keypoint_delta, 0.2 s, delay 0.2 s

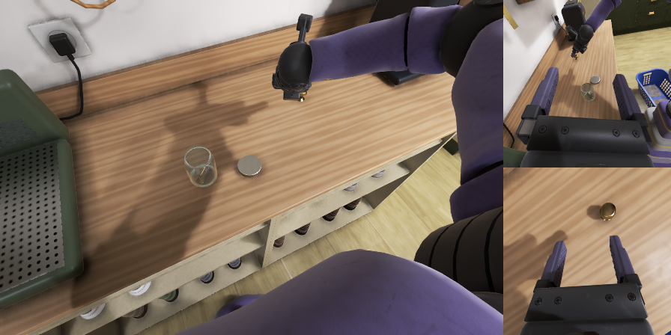R 89 366 464, 9 74 67, 99 -3 -10, 54. L -252 126 113, 84 7 54, 48 34 -81, 68. Camera 460, 0 84 54, 100 0 0

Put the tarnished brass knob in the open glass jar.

R559516559479519471480523485 L500500501501500499501500499
